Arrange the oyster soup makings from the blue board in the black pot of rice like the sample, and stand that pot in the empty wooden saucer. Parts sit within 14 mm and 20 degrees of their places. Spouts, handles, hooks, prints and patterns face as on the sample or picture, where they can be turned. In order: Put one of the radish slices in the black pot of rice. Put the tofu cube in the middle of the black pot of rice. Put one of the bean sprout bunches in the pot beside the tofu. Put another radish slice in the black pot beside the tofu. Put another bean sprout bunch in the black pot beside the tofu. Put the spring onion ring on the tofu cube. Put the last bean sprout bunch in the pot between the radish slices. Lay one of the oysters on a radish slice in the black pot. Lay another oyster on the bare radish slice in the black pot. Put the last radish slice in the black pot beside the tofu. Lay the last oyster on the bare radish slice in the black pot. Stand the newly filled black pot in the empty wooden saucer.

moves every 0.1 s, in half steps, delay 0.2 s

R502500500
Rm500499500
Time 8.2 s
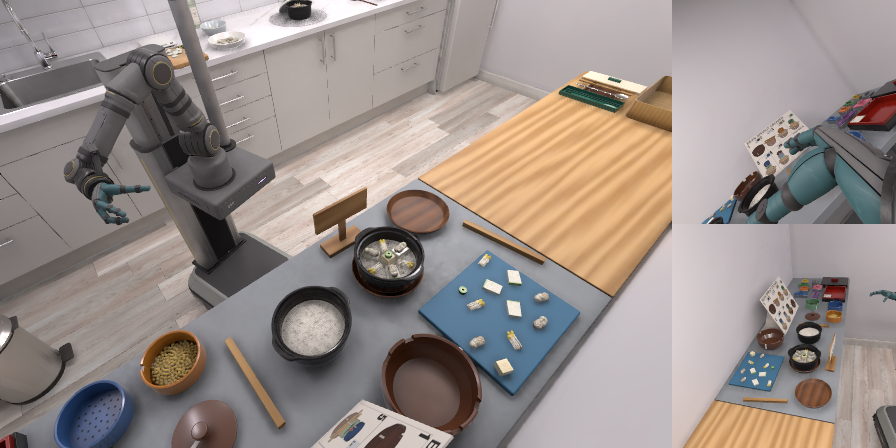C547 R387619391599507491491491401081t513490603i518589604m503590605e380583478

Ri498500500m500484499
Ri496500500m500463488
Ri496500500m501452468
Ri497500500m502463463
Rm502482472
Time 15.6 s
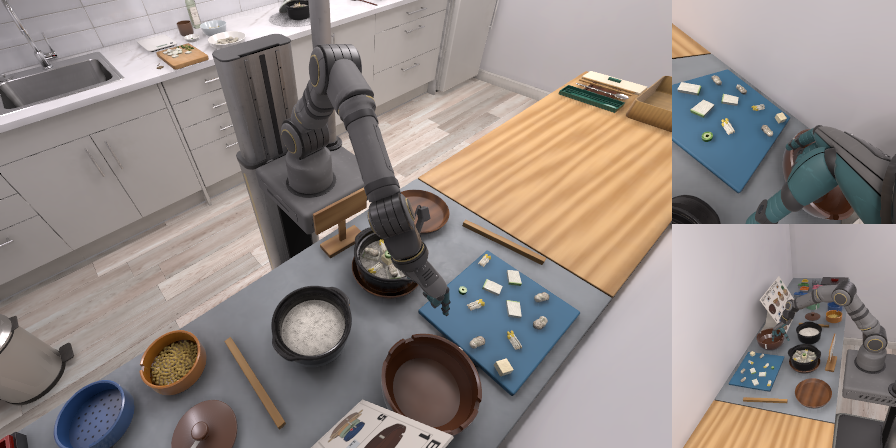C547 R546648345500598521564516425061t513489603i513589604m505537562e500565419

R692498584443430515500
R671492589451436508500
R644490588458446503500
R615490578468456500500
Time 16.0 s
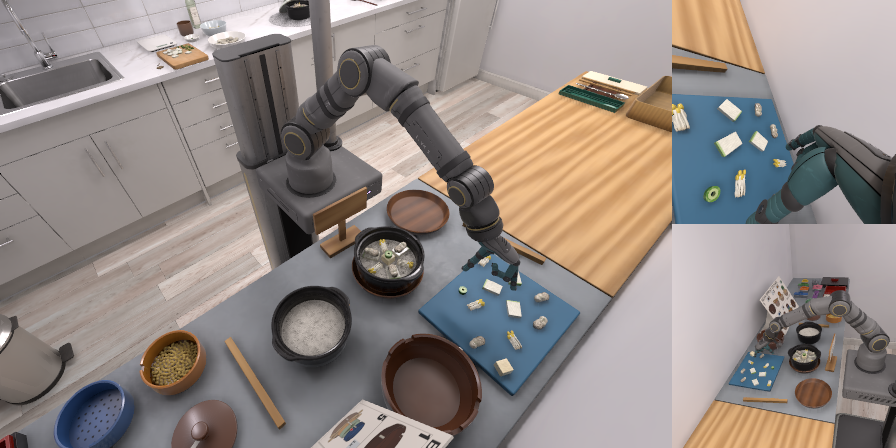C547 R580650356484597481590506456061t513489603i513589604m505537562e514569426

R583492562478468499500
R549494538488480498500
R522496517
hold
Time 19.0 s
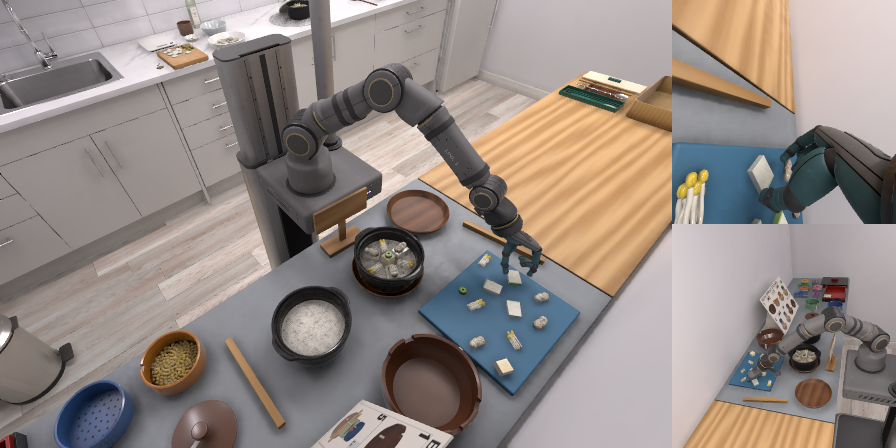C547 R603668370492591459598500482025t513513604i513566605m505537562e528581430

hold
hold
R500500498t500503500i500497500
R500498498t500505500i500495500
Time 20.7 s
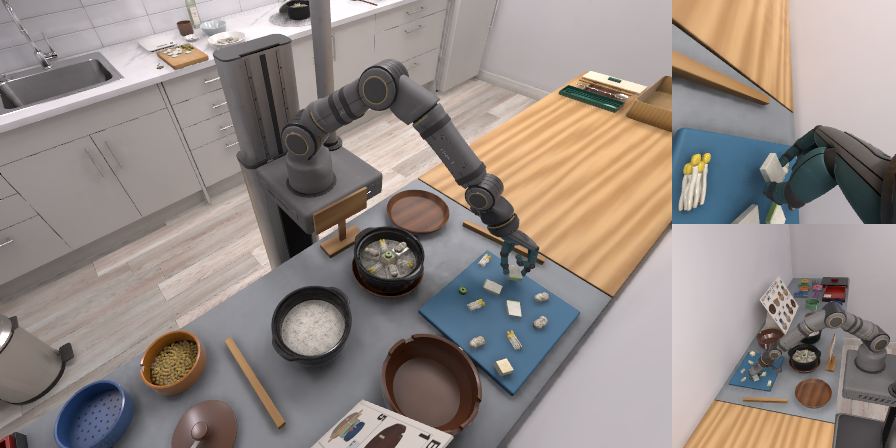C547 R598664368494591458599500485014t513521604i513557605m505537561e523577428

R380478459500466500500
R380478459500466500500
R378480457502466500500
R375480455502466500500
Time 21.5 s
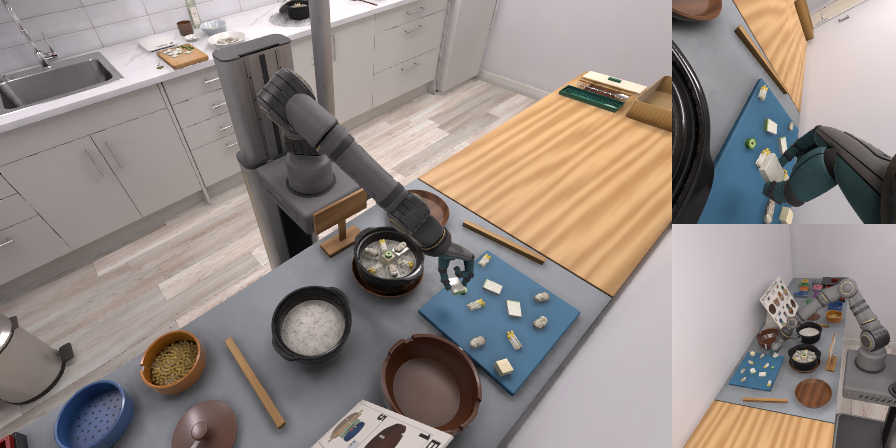C547 R558656355509591459597501522013t513521605i513557605m505537559e473573404

R373484456502466500500
R374484458502468500500e432534507
R376484457502468500500
R376484457500466500500
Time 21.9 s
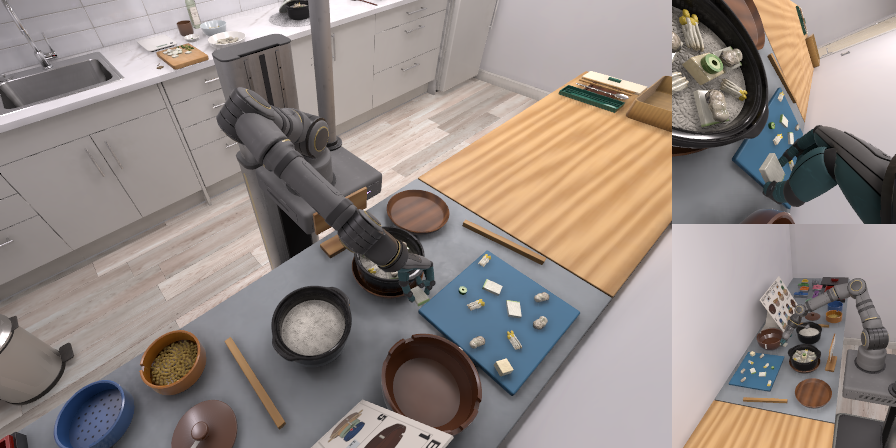C547 R539653348517590461592500539013t513521605i513557605m505537559e454580403

R376486457500466500500
R376488457500466502500
R378492457500468502500
R386516460500470502500
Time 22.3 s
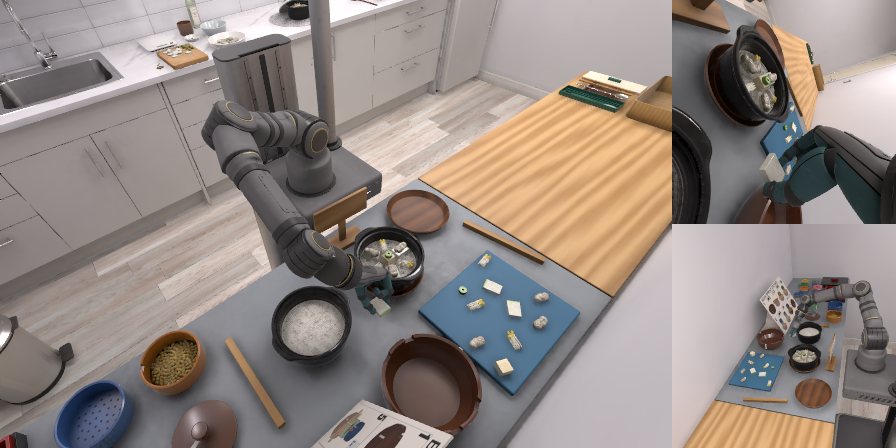C547 R517650341525590465582500557013t513521605i513557605m505537559e445586404

R401546464500474502500
R432568476502482502500
R466574486502490502500
R489562495
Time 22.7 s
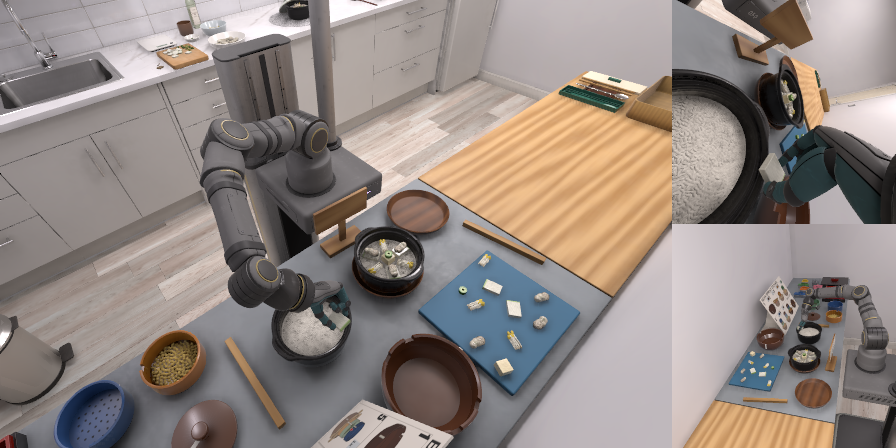C547 R494652334531590471568500573013t513521605i513557605m505537559e443594400

R498546498
R500526500
hold
hold
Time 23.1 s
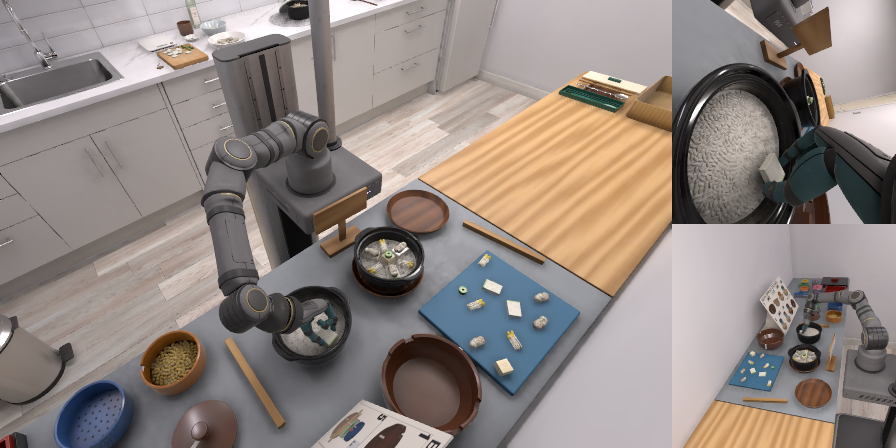C547 R490663332532591473565499576013t513521605i513557605m505537559e444601397

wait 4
R502500500
hold
hold
R502500500t500503500i500498500
Rt500501500i500499500
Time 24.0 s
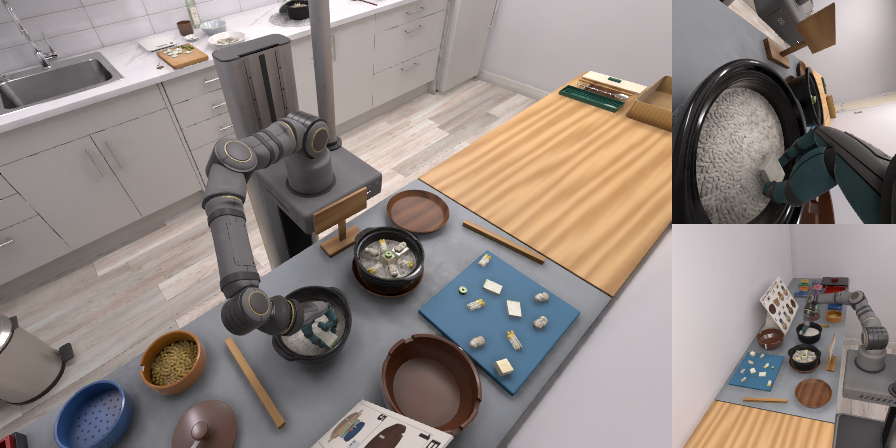C547 R490665332532591473565500576013t513521605i513557605m505537559e444602397

Rt500499500i500501500
R500492500t500498500i500501500
R497474504t500497500i500502500
R499452506t500497500i500503500
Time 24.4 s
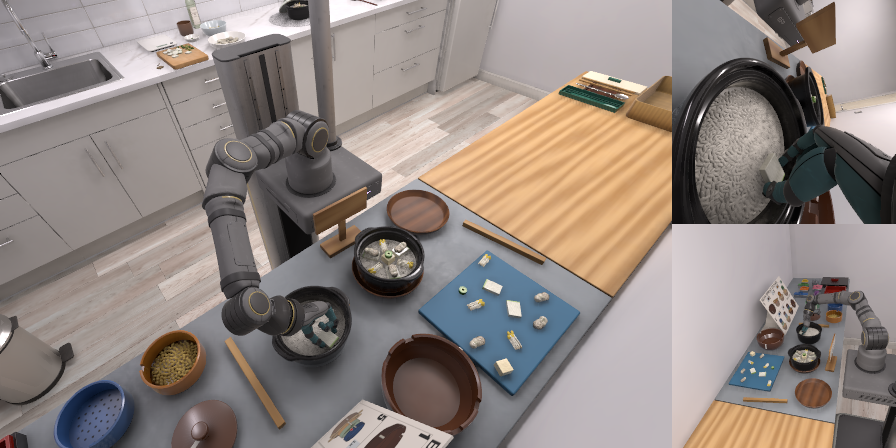C547 R490665332532591473565500576014t513520605i513558605m505537559e444602397

R519432506498504498500t500495500i500505500m500500501
R548424500498510496500t500497500m500500502
R586444491496516497500m500500503
R611472484496522497500
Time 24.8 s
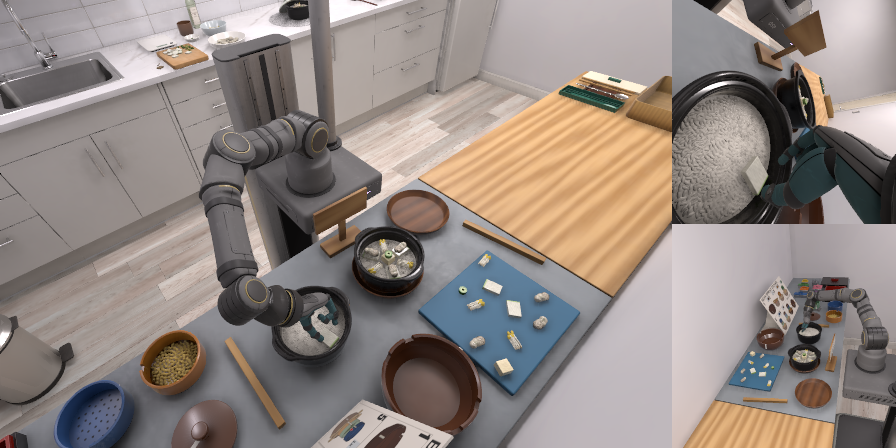C547 R491656333532590472566500575021t512516605i513562605m505537559e444598398

R626494480495524495500m500500502
R630502477495526495500
R632506477493526495500
R632508477493526495500
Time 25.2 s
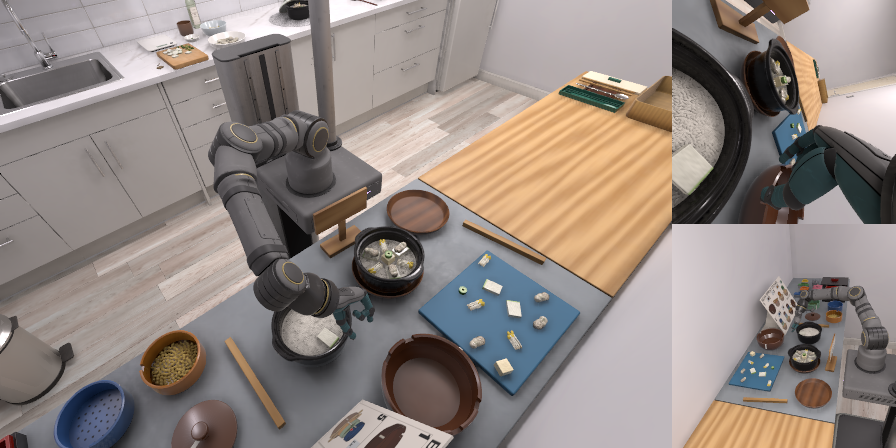C547 R510651330530589466575500566022t512515605i513563605m505537562e448593398

R632508477493526495500
R632508475493526495500
R632508475493526495500
R632508475491526495500
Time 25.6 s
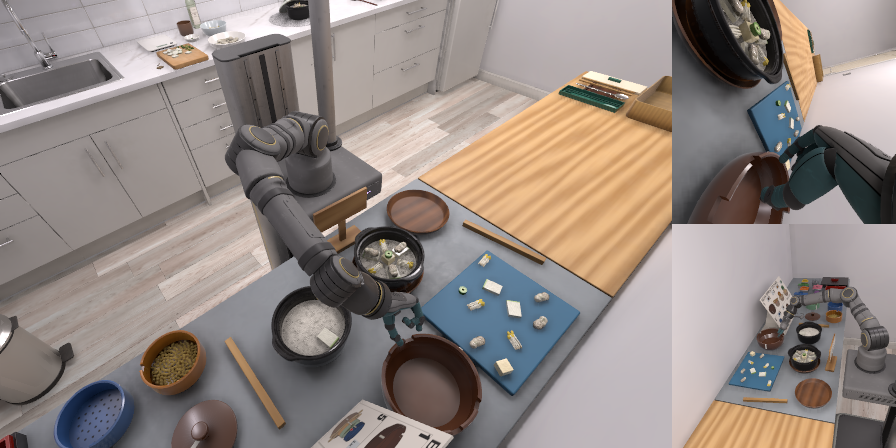C547 R533652325526587458584500554022t512515605i513563605m505537562e458593394

R632508477491526495500
R632510477492526497500
R630520477492526497500
R622534478492524497500
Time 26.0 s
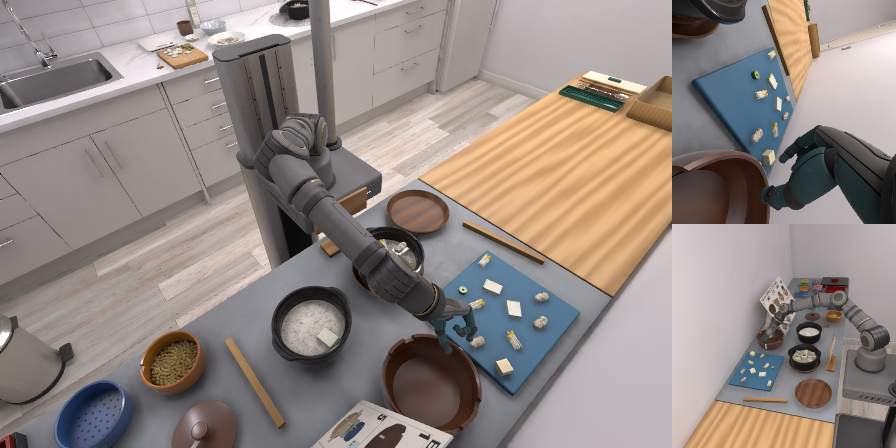C547 R555654321522585451592500540022t512515605i513563605m505537562e472594390

R596552482494518497500
R565562488
R533548494496506501500
R514526496498502500500
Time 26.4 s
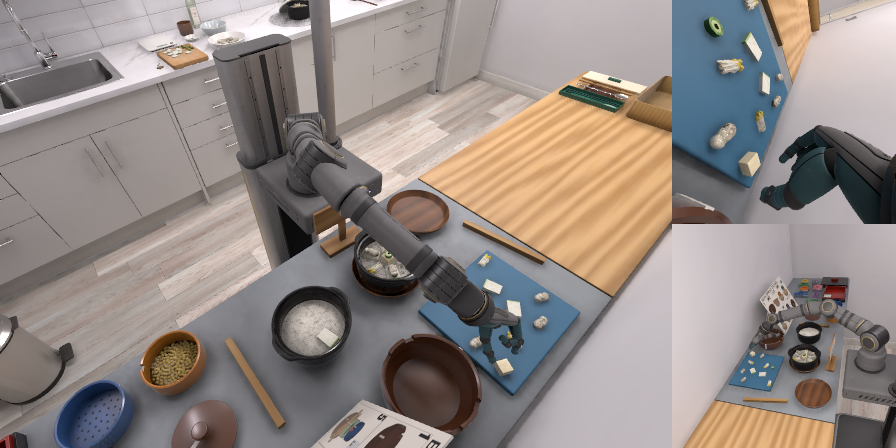C547 R575660317516583446596500528022t512515605i513563605m505537562e490600389

hold
hold
R498500500
hold
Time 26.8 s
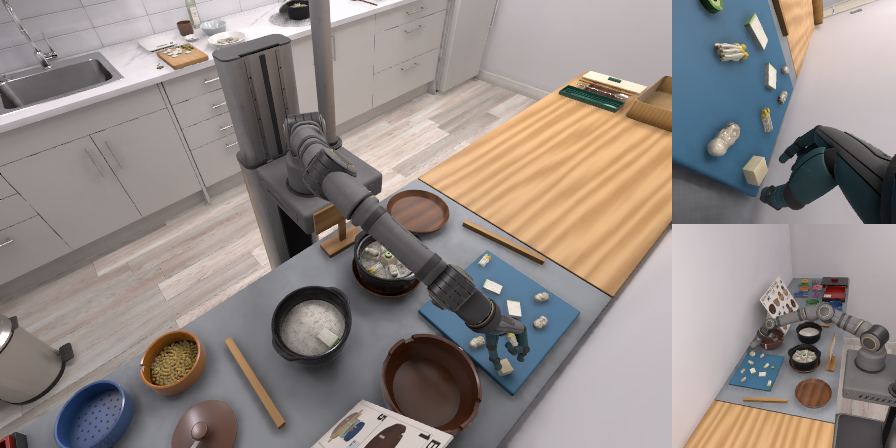C547 R578665317515582445596500527022t512515605i513563605m505537562e495605389

hold
R498514500
R498526500
R498532502
R498526502
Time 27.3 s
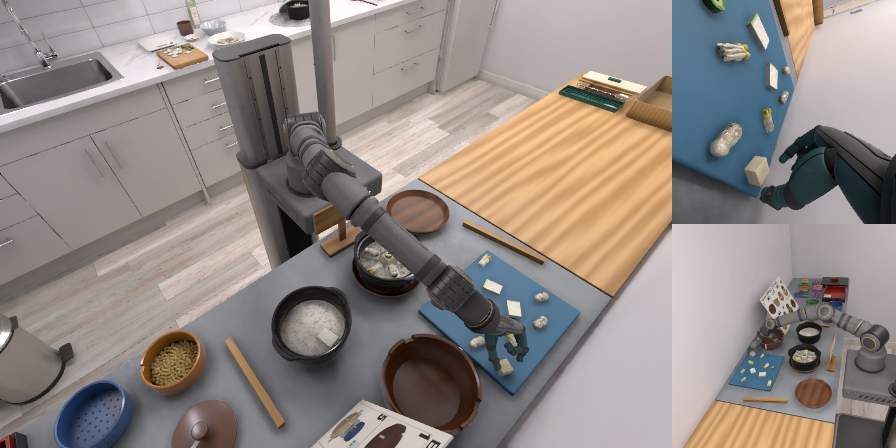C547 R577666317515582445596500527022t512515605i513563605m505537562e494605389

R498516502
R498508500
hold
hold
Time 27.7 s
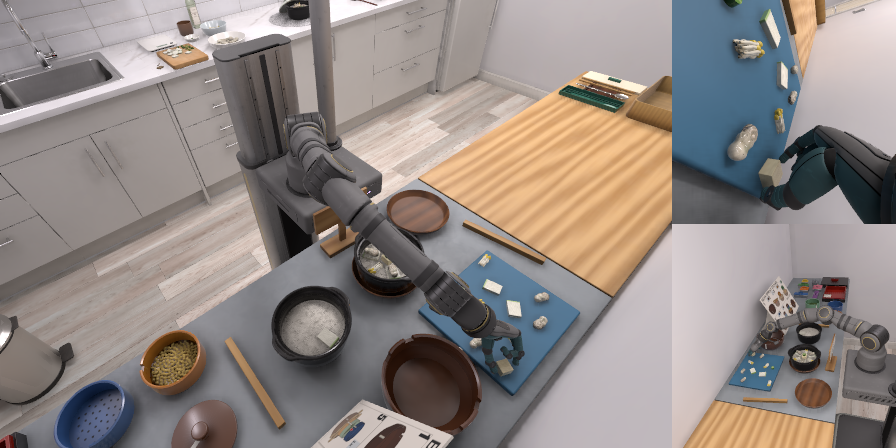C547 R577670317515582445596500527022t512515605i513563605m505537562e494607388

hold
hold
hold
R498498500
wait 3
Rt500507500i499495500
hold
Rt500507500i500495500
Rt500507500i500494500
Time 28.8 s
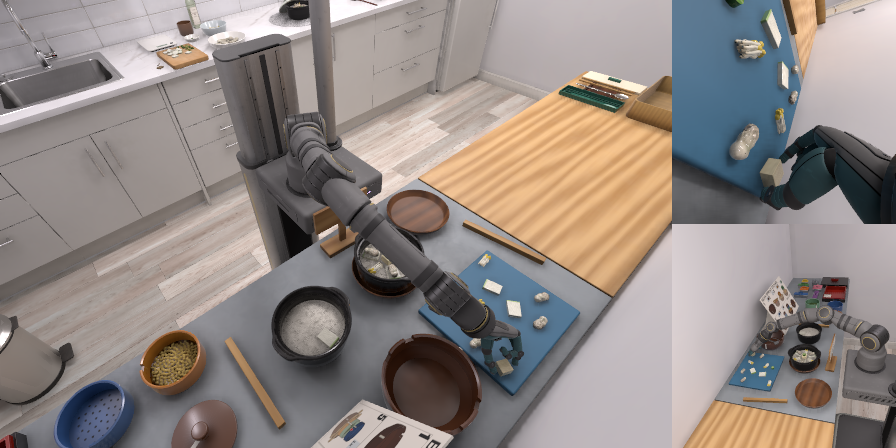C547 R577670317515582445596500527022t512515605i513563605m505537562e494607388

Ri500494500
Rt500507500i500494500
Rt501505498i501496498m500500499
Ri501496498m500500498
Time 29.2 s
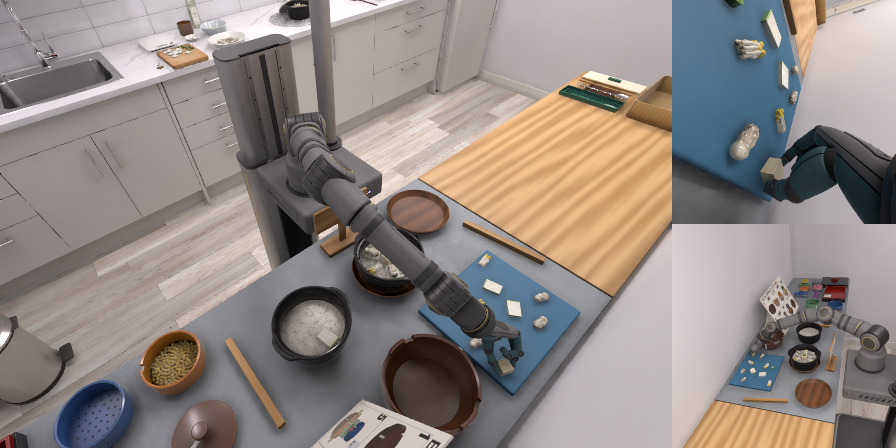C547 R577670317515582445596500527011t513523605i512557606m505537562e494607388

R500490500m500500497
R500472500t500504499
R490446501500498500500
R474420505500494500500
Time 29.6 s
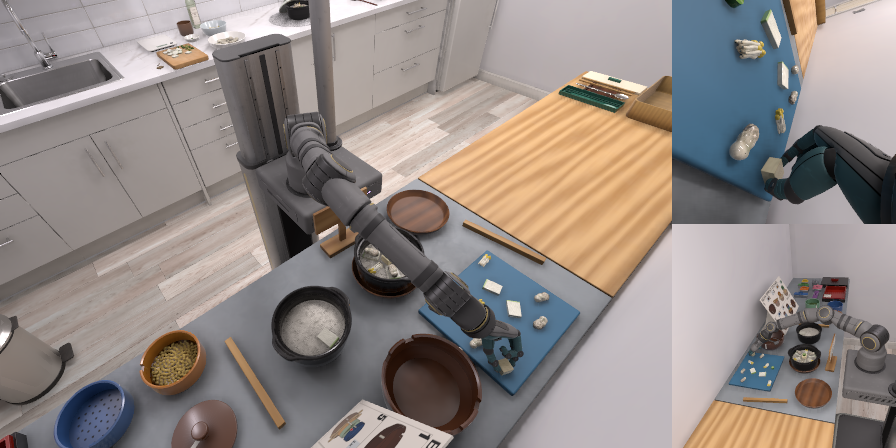C547 R577670317515582445596500527009t513525604i513556605m505537561e494607388

R445414511500488500500
R412430519500482500500
R384454525500478500500
R371472529500476500500
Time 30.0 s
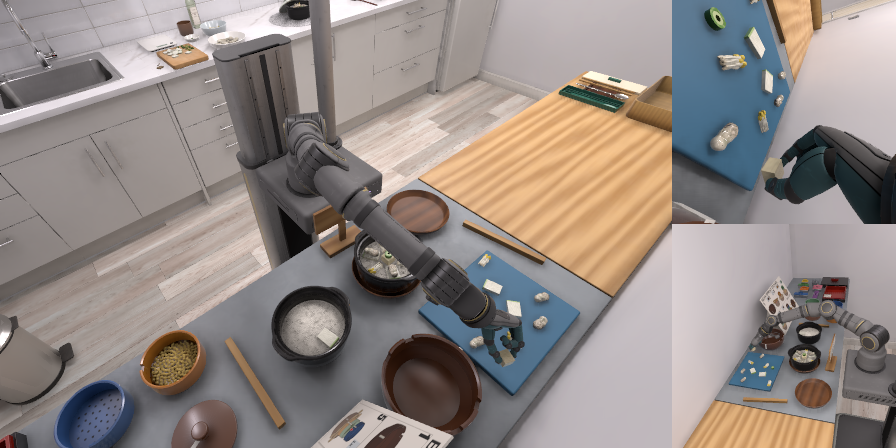C547 R573659318517582445595500530009t513525605i513556605m505537559e489600389

R365482531500476500500
R365488531502476500500e382494523
R365490529502476500500
R365490529502476500500
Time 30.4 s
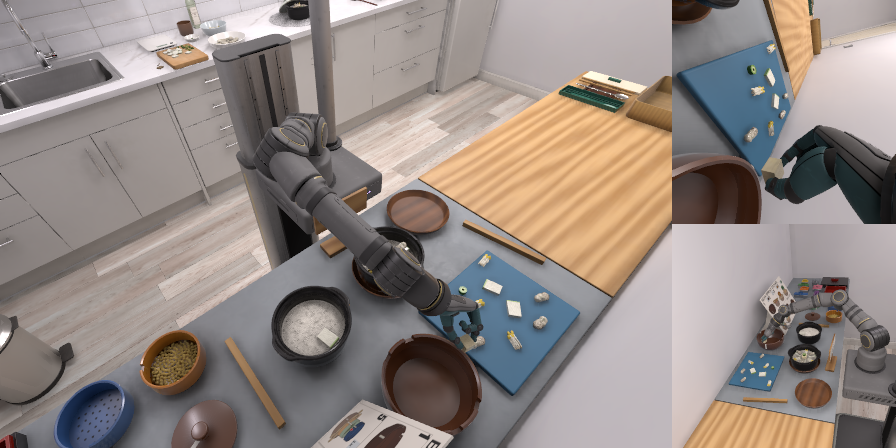C547 R553652323524582448591500542008t513525605i513556605m505537559e469592391

R365490529500476500500
R363490530500476500500
R365492529500476500500
R365492529502476500500
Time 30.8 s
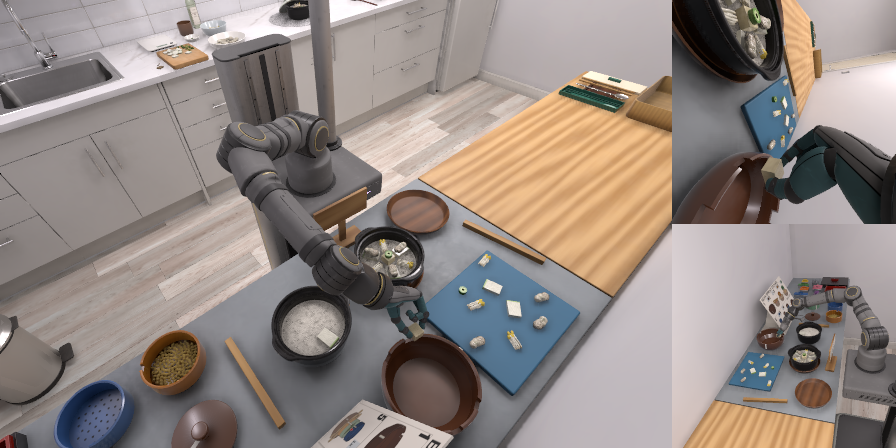C547 R530650328531582452584500554008t513525605i513556605m505537559e451592397

R365492529502476500500
R365492529502476500500
R369506529500478500500
R376528526500478500500
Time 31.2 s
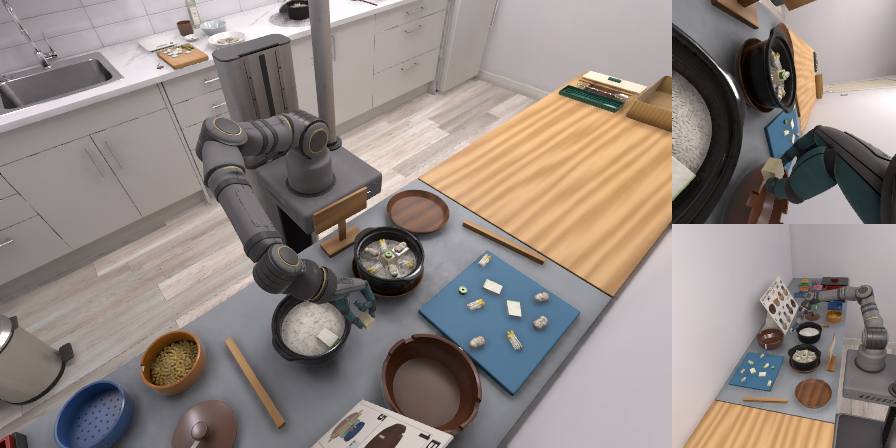C547 R509649333537582456577500564008t513525605i513556605m505537559e439593404

R402552521502482502500
R437568512502488502500
R470568506
R490556503
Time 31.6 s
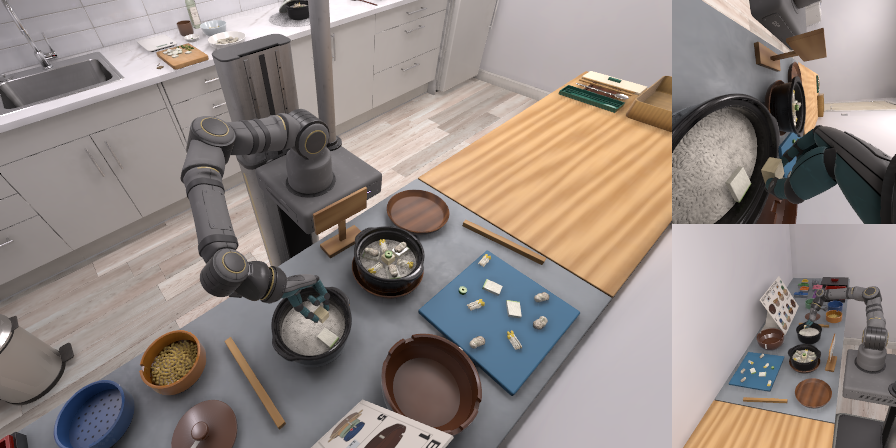C547 R485652338543582461566500575008t513525605i513556605m505537559e432597409

R498536500
hold
hold
R502500500
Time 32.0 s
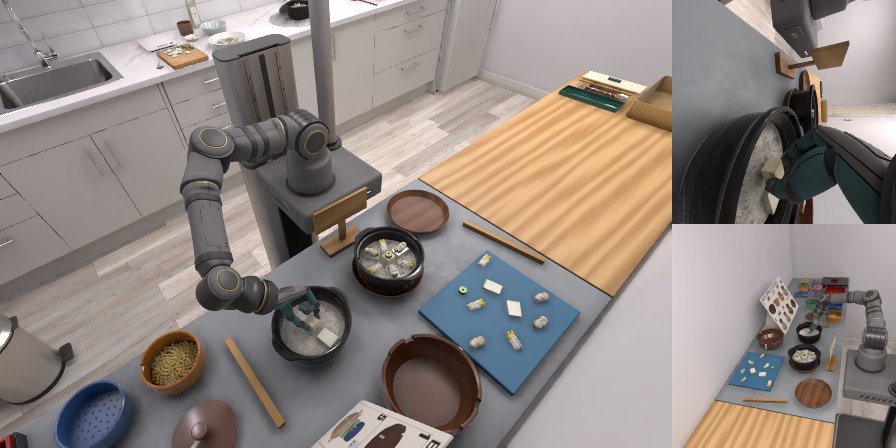C547 R481663339544582463565500576008t513525605i513556605m505537559e430601408

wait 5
R504500499
hold
hold
hold
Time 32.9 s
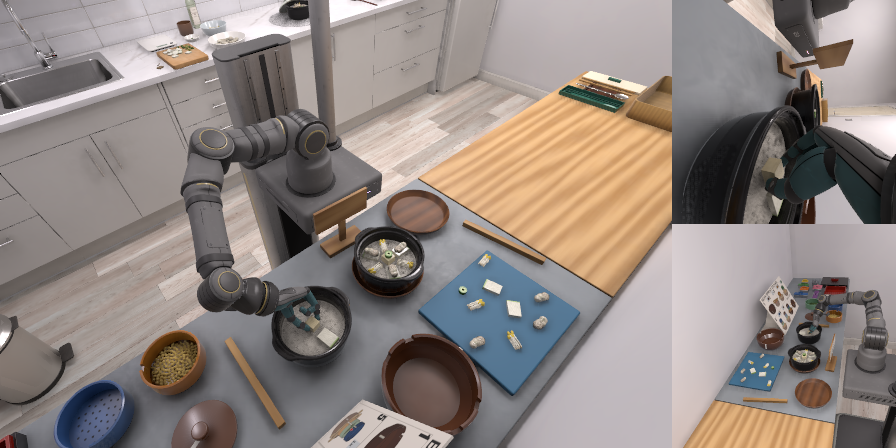C547 R481663339544582463565500576008t513525605i513556605m505537559e430602408

Rt500502499i500498500m500500499
R500500498t500501500i500499500
R500498498t500499500i500501500m500500501
R500492500t500498500i500501500m500500501
R502474500t500498500i500502500
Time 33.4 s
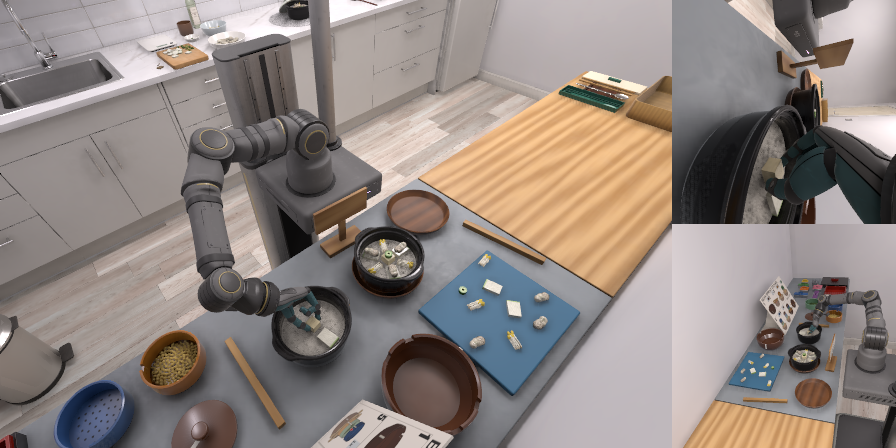C547 R482663339544582463565500576009t513525605i513556605m506537559e430602408

R504454499t500497500i500503500
R518428498500504500500t500494500i500505500
R536416497502508502500m500500501
R570428495504514503500i500502500m500500502
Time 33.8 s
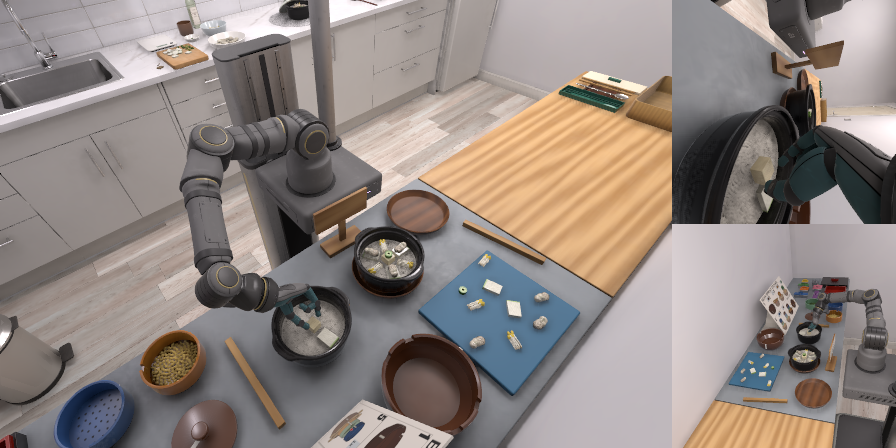C547 R482658339543582463565500576013t513522605i513559605m506537560e431600409

R598458494505518505500
R620488491507522505500m500500502
R626506490507522505500
R628516490507522505500
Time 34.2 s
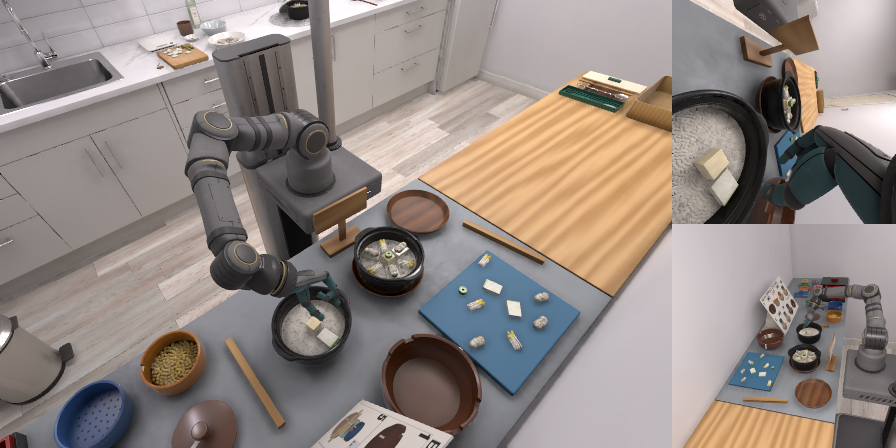C547 R494648338538584461571500570019t513518605i513562605m506536561e434592409

R626518490507522505500
R626520490507524505500
R626520490507524505500
R626520490507524505500
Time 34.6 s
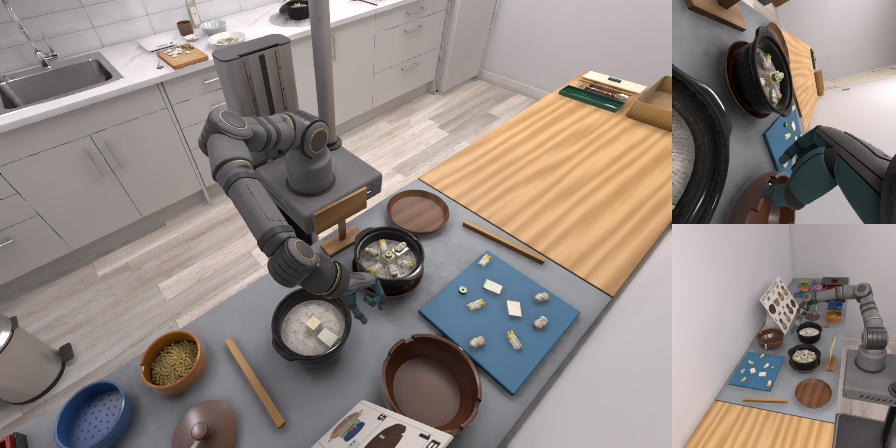C547 R516650336530587461580500560019t513517605i513562605m506536562e443589403

R626518490507522505500
R626518490506522503500
R628520490506522503500
R626520490506524503500
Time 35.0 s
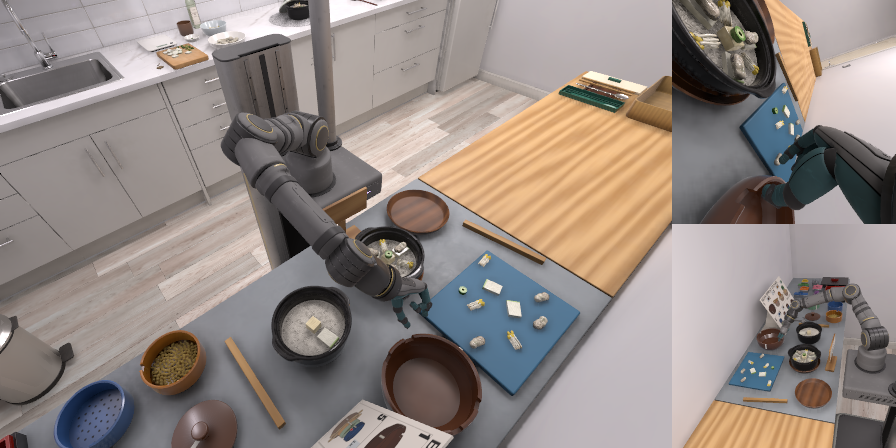C547 R537654334521590461588500548019t513517605i513562605m506536562e457588396

R626520490506524503500
R625518488506524503500
R625520488508522503500
R625522488508522503500
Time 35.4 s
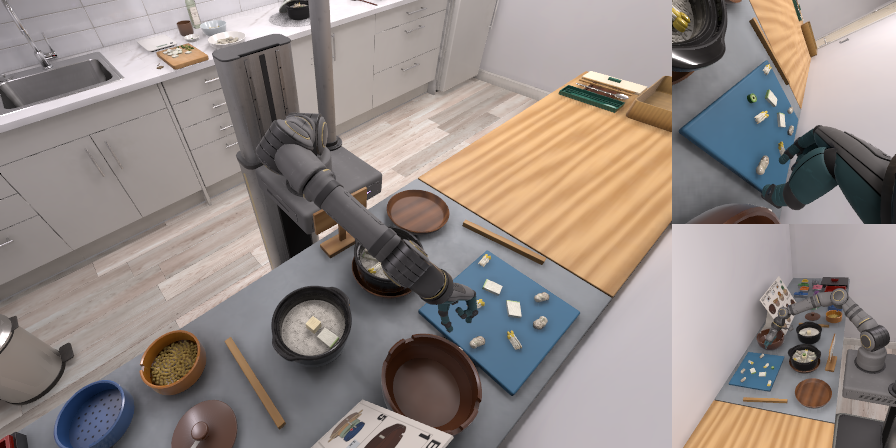C547 R556657333515592463593500537019t513517605i513562605m506536562e474590392

R622524491506520501500
R604532491504516501500
R578536494
R546530496
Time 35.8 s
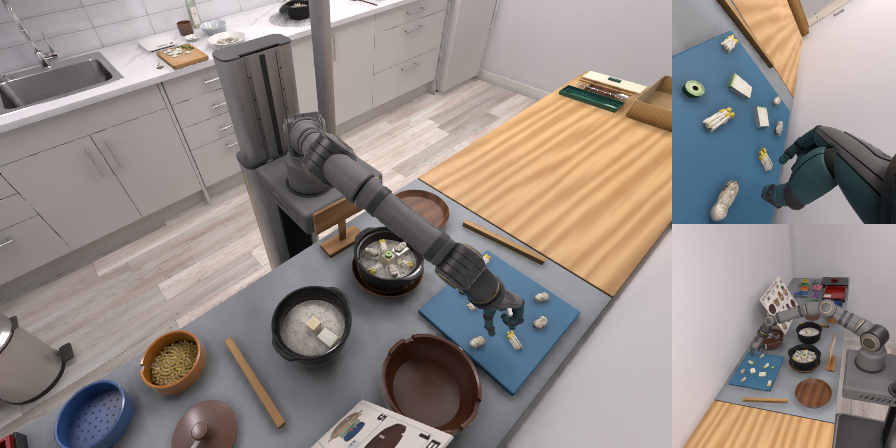C547 R580661331508594466597500524019t513517605i513562605m506536562e495597391

hold
hold
hold
hold
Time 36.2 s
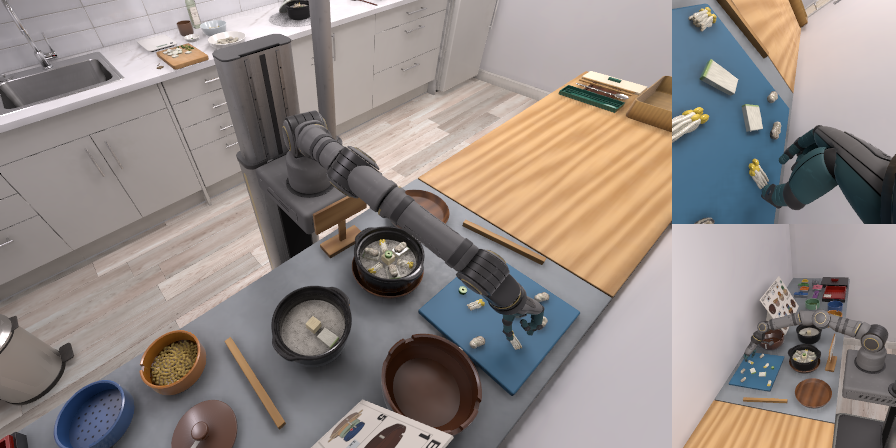C547 R589666330507594467598500521019t513517605i513562605m506536562e506607393

hold
hold
R498498498
hold
R498498498
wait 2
R498514500t500502500i500499500
R498528500t500504500i500497500m500500498
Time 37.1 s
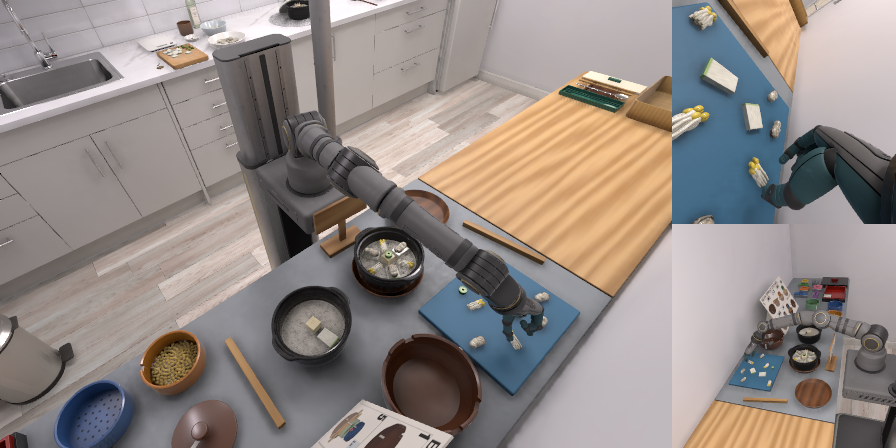C547 R588666330507594467598500521019t513517605i513562605m506536562e506607393

R498534500t500502500i500499500m499500500
R500528500t500504500i500497500m500500499
R500516500t500499500i500499500m500500501
hold
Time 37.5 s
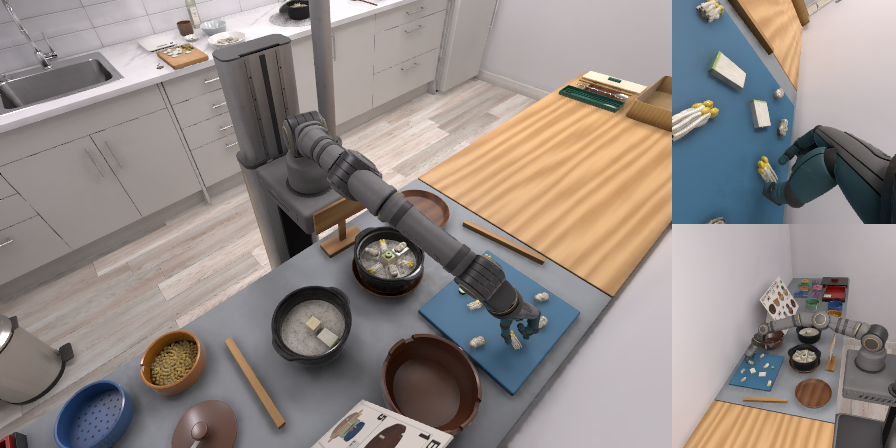C547 R588670330507594467598500521016t513520605i513560605m505536561e506609392

hold
hold
Rt500503500i500498500
Rt500505500i500496500
Rt500505500i500496500
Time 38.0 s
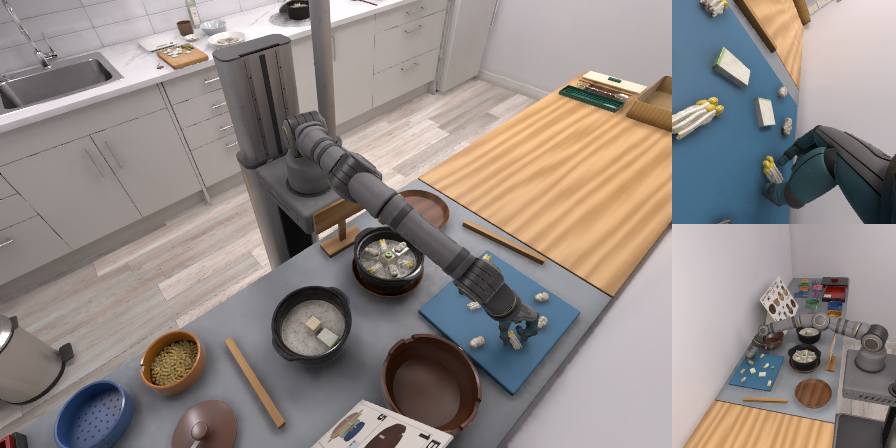C547 R588672330507594467598500521016t513519605i513559605m505536562e507610392

Rt500505500i500496500
Rt500504500i500496500
Rt500504500i500496500
Rt500505500i500495500
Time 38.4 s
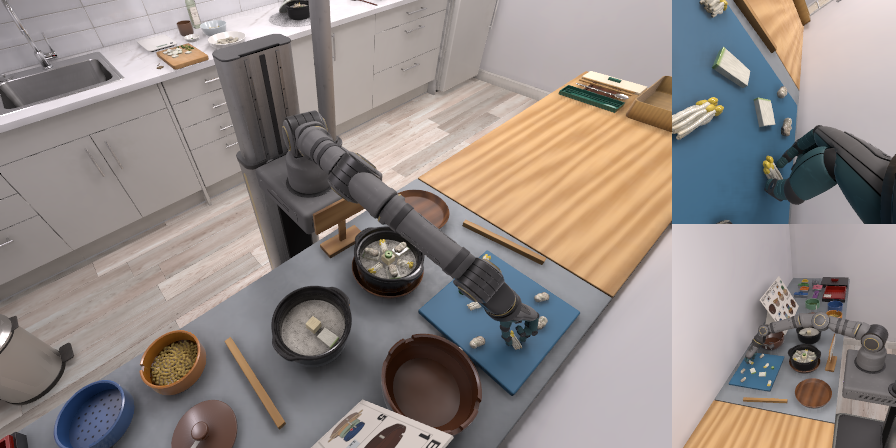C547 R588672330507594467598500521008t513525605i513555605m505536562e507610392

Rt500501500i500498500
Rt500503499i500497499m500500499
Rm500500498
R500496500t501506499i501495499
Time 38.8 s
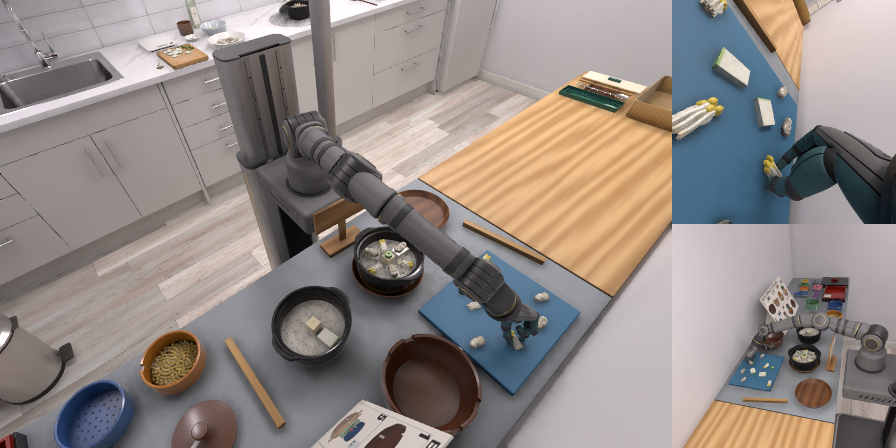C547 R588672330507594467598500521005t513527605i513553606m505536562e507610392

R498482500m500500498
R494464501
R470448504500498500500
R442440507500494500500
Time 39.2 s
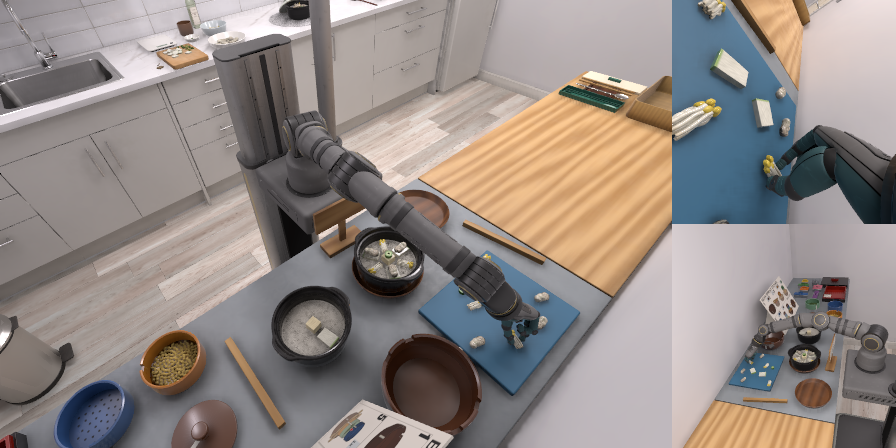C547 R588670330507594467598500521004t513528605i513552606m505537560e507609392

R410448509500488500500
R389462514500482500500t500504499m500500498
R377474516500478500500
R371480516502478500500
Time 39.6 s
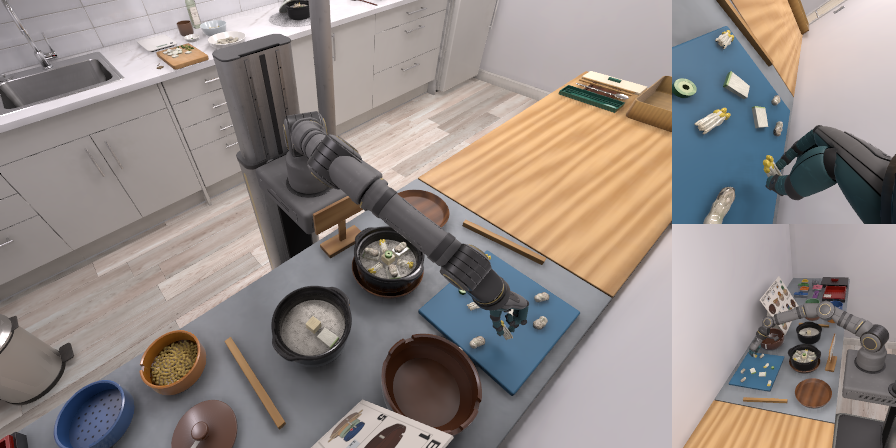C547 R578661331509594467597500525004t513528605i513552606m505537560e497599391

R371482516502478500500e388472508
R371484516502478500500e393482512
R371484516500478500500
R371484516500478500500
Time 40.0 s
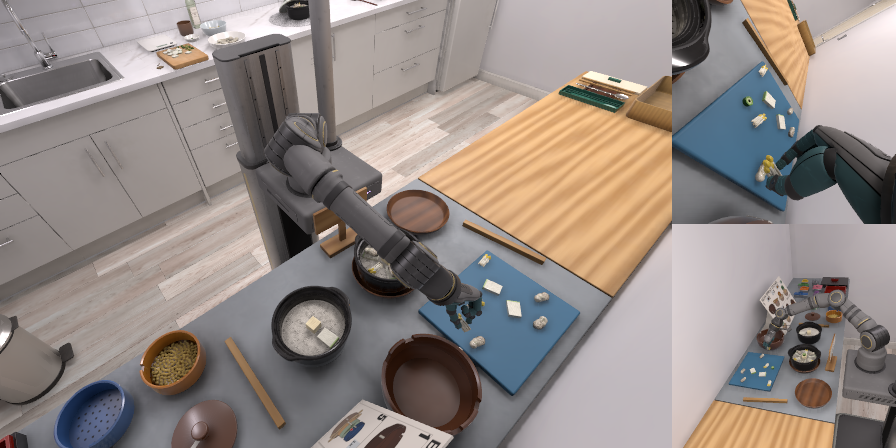C547 R556658334513594468593500537004t513528605i513552606m506537558e478591391

R371482516502478502500
R371484516502478502500
R371484516502478500500
R371484514500478500500
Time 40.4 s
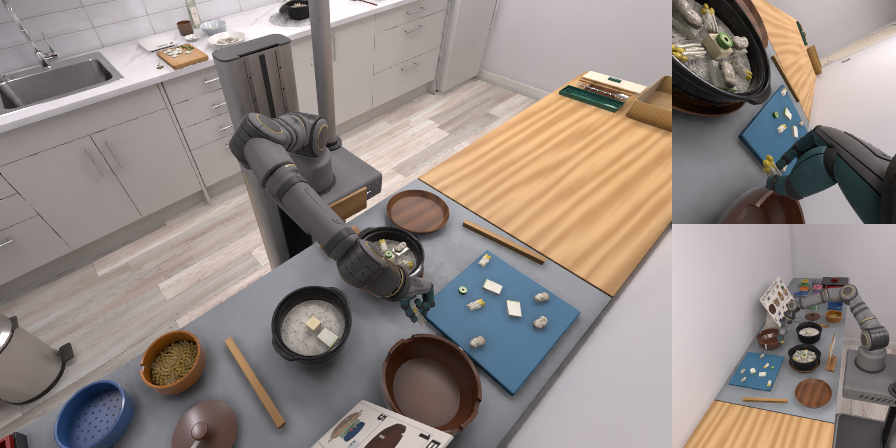C547 R537655337516594469588500547004t513528605i513552606m506537558e461588395

R371484514500478500500
R373482514500478500500
R373484514502478500500
R373484514502478502500
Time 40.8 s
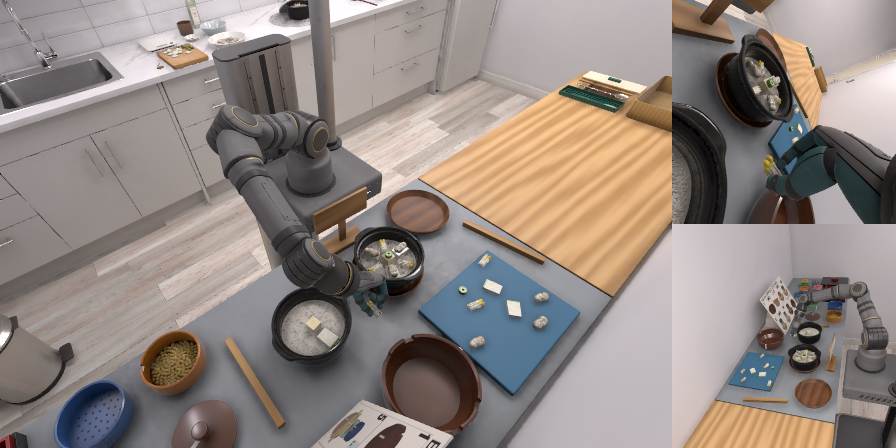C547 R512652340521594472580500560004t513528605i513552606m506537558e449586401

R371488514502478502500
R373496514500478502500
R387522512500480500500
R405550512502482500500
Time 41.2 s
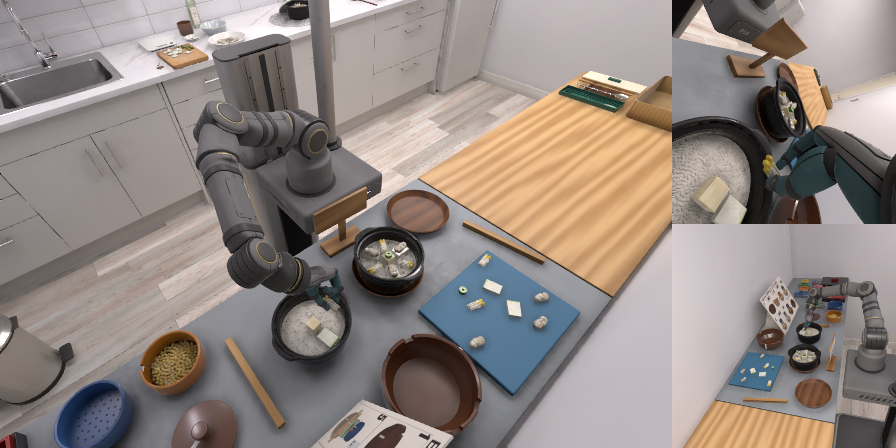C547 R493650343523594475573500568004t513528605i513552606m506537558e441587407

R438568508
R468568504
R490556501
R500540500
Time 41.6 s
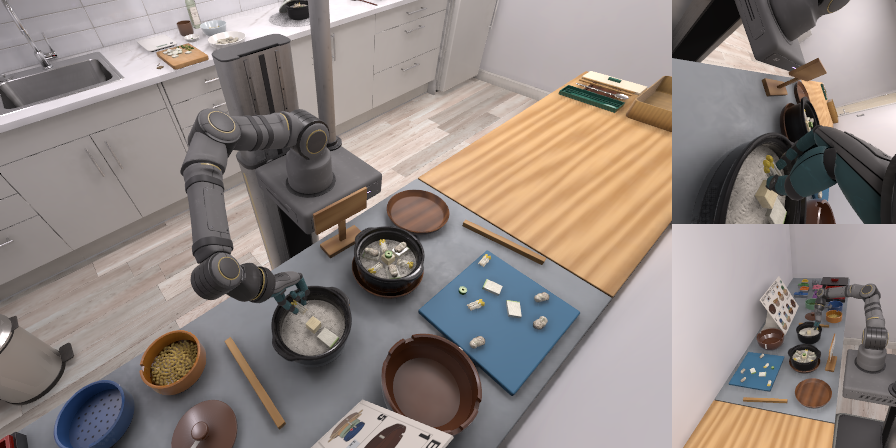C547 R475656345526594478565500576004t513528605i513552606m506537558e436591408

R502524500
hold
hold
hold
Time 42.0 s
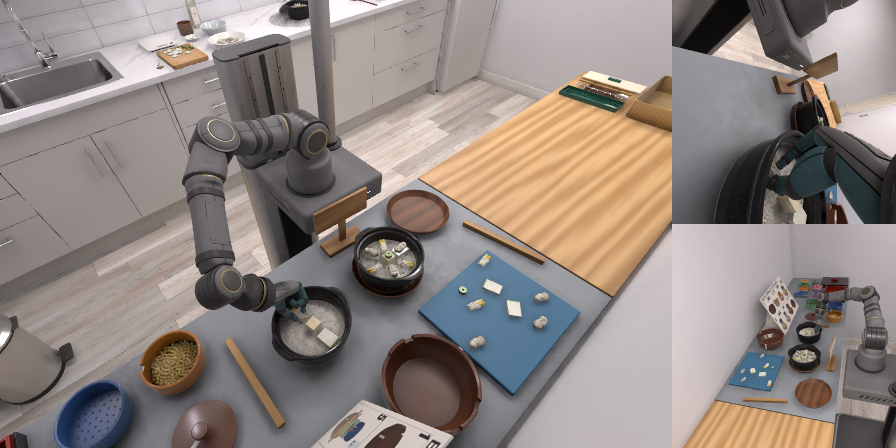C547 R474664345526594478565500576004t513528605i513552606m506537558e435595407

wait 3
R502500500
hold
hold
R502502500t500502499i500498499
Rt500501500i500501500
R502500500t500499500
R502492500t500498500i500502500
R502474500t500497500i500502500
R506452499t500497500i500503500
